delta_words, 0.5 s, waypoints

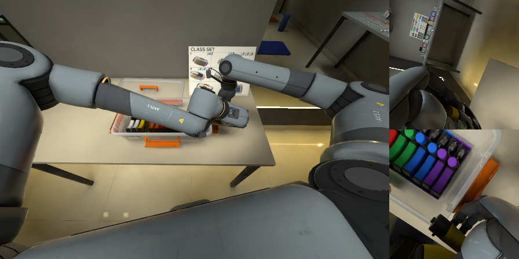R 106 463 363, -11 51 -86, 0 86 51, 61, tips 16 7 124, 27 86 125, 6 84 125, -14 43 56. L 157 429 319, 18 86 48, -97 7 23, 15, tips 17 -29 123, 25 -60 125, 6 -61 125, -13 -42 57. Base. Camera 660, 0 83 56, 100 0 0

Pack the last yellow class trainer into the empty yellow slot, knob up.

R right 21 up 33 away 86 tipaway 7 ccw 2 open 13t500493500i501506500m500509500r500498509 L left 93 up 2 away 48 tipnear 8 ccw 22 tipright 3 close 15t504469487i498518493m500518491r500500500 B500500500
